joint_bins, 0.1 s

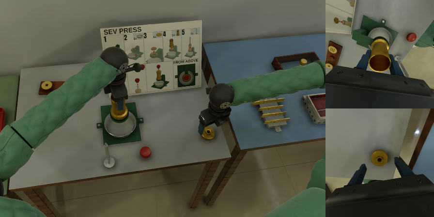R joints 111 63 -113 135 -87 80 -108, 544 -260 59, 0 0 -100, -4 -100 0, 80. L joints 99 32 -87 103 99 -95 -28, 745 40 187, 0 0 -100, -99 16 0, 49. Torso joints 461. Camera 139 275 1085, 46 -33 -82, -51 -86 6

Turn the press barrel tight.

128 128 128 128 128 128 128 186 125 128 131 128 126 126 86 90 128
